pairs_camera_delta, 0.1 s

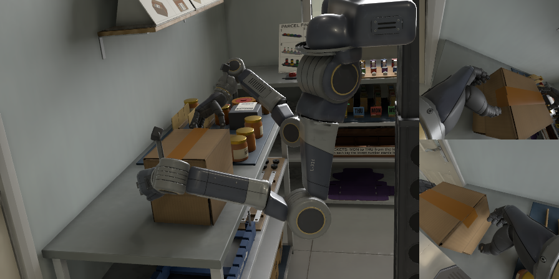R 1 -22 1598, 13 92 -37, -98 18 11, 61, tips 15 9 125, 21 85 125, 4 85 126, -13 86 122, -28 88 109. L -114 89 1301, 35 -2 94, 90 -26 -34, 76, tips 15 -2 125, 21 -94 126, 4 -91 125, -12 -92 121, -27 -93 108. Base. Camera 668, -11 -94 -33

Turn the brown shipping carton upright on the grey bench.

R: position x=-2 y=+6 z=-5 rotation rx=-10.5 ry=+8.6 rz=-0.3 grip=+2 thumb thumb_x=+0 thumb_y=+0 thumb_z=+0 index index_x=+0 index_y=+1 index_z=+0 middle middle_x=+0 middle_y=+0 middle_z=+0 ring ring_x=+0 ring_y=+1 ring_z=+0 | L: position x=+9 y=+14 z=+4 rotation rx=+7.7 ry=+0.5 rz=-11.5 grip=-6 thumb thumb_x=+0 thumb_y=-3 thumb_z=+0 index index_x=+0 index_y=+4 index_z=+0 middle middle_x=+0 middle_y=+3 middle_z=+0 ring ring_x=+0 ring_y=+3 ring_z=+0 little little_x=+0 little_y=+2 little_z=+1 | base forward=+0 left=+0 turn_left=+0.0
